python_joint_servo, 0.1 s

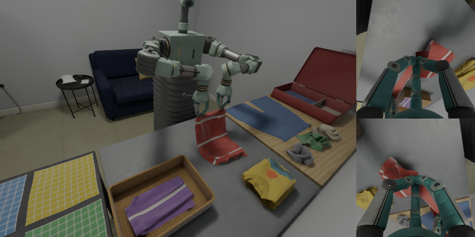R joints 95 32 -103 115 -124 94 115, 455 -122 994, 9 0 -100, -51 86 -5, 0, tips 0 -6 145, 3 3 147, -11 5 146. L joints 82 24 -86 112 -140 115 110, 453 60 992, 9 1 -100, 49 87 5, 0, tips 0 8 146, 5 -1 147, -9 -3 147. Torso joints 437. Base. Camera 972 -625 1492, -65 45 -61, 52 85 8
right.servo_j([1.664, 0.566, -1.798, 2.015, -2.159, 1.635, 2.005])
right.gripper.move(0.000)
right.move_thumb(0.000, -0.006, 0.145)
right.move_index(0.003, 0.003, 0.147)
right.move_middle(-0.011, 0.005, 0.146)
left.servo_j([1.433, 0.412, -1.498, 1.948, -2.443, 2.001, 1.913])
left.gripper.move(0.000)
left.move_thumb(0.000, 0.008, 0.146)
left.move_index(0.005, -0.001, 0.147)
left.move_middle(-0.009, -0.003, 0.147)
torso.move(0.437)
base.move(0.000, 0.000, 0.000)

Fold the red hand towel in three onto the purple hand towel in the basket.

right.servo_j([1.729, 0.569, -1.769, 1.994, -2.122, 1.664, 1.961])
right.gripper.move(0.040)
right.move_thumb(0.000, 0.021, 0.125)
right.move_index(-0.030, -0.018, 0.111)
right.move_middle(0.025, -0.015, 0.114)
left.servo_j([1.503, 0.410, -1.476, 1.929, -2.414, 2.026, 1.881])
left.gripper.move(0.043)
left.move_thumb(0.000, -0.020, 0.126)
left.move_index(-0.032, 0.018, 0.111)
left.move_middle(0.028, 0.016, 0.112)
